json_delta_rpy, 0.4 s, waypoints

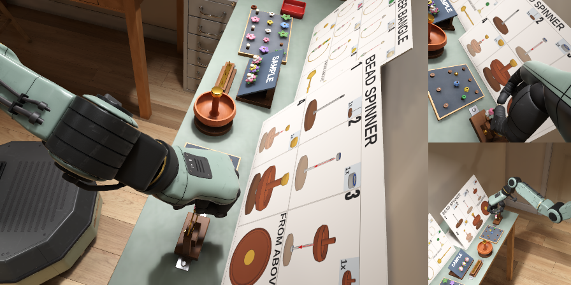R 666 -349 99, 0 0 -100, 98 21 0, 0, tips 22 44 129, 25 67 131, 8 54 76, -14 51 67. Camera 641 -599 598, 9 60 -80, 100 -4 8

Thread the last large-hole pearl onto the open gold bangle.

{"arm": {"position": {"x": 0.1, "y": -0.1, "z": -12.6}, "thumb": {"thumb_x": 0.8, "thumb_y": 3.4, "thumb_z": -1.8}, "index": {"index_x": 1.0, "index_y": -5.0, "index_z": -3.0}, "middle": {"middle_x": 0.0, "middle_y": -0.1, "middle_z": 0.2}, "ring": {"ring_x": 0.0, "ring_y": 0.0, "ring_z": -0.1}}}
